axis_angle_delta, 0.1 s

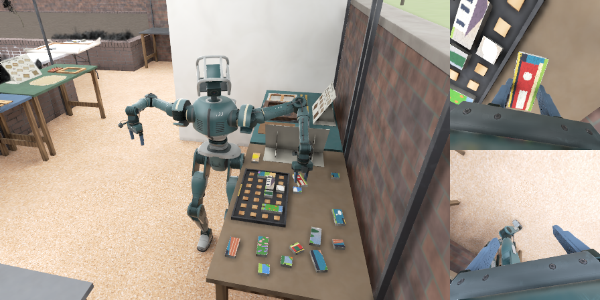R 198 -476 1044, -1 1 -100, -50 -87 0, 110. L 210 572 921, 1 0 -100, -40 91 0, 49. Base. Camera 1744 532 1983, -83 -23 -50, -26 97 -1

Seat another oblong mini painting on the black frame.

right position: 0.0 0.0 0.0
left position: 2.3 -6.3 0.0; rotation: -0.09 -0.01 -1.00 5.7; gripper: 4.1
base: 0.0 0.0 0.0
